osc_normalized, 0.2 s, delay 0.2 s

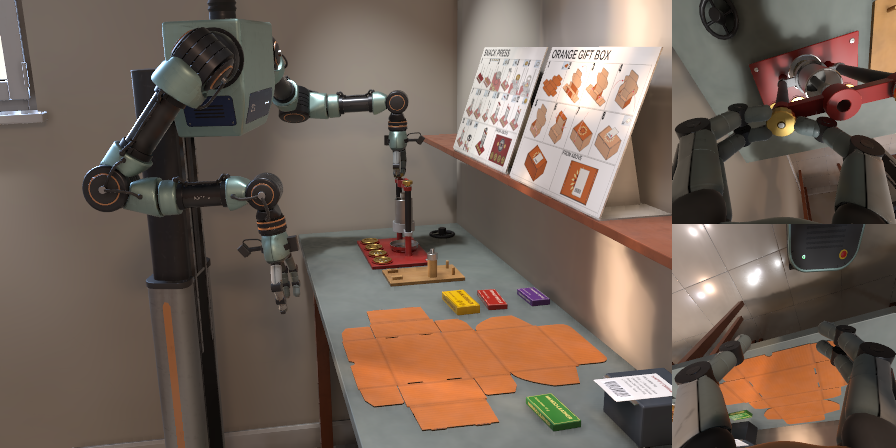R 215 -248 128, 14 0 -99, 0 100 0, 74, tips 0 -46 145, 12 45 147, -12 45 147. L 421 549 233, 0 0 -100, -7 -100 0, 20, tips 0 18 129, 12 -19 130, -12 -19 130. Base. Camera 513 -1608 645, -13 96 -25, 99 13 -4

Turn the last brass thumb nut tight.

[0.000, 0.000, 0.000, 0.000, 0.000, 0.000, -0.18, 0.000, 0.000, 0.000, 0.000, 0.000, 0.000, 0.000, 0.000, 0.000, -0.005, 0.003, -0.001, -0.002, 0.001, -0.622, 0.91, 0.000, 0.000, 0.000, 0.000, 0.000, 0.000, 0.000, 0.000, 0.000, 0.000, 0.000, 0.000]
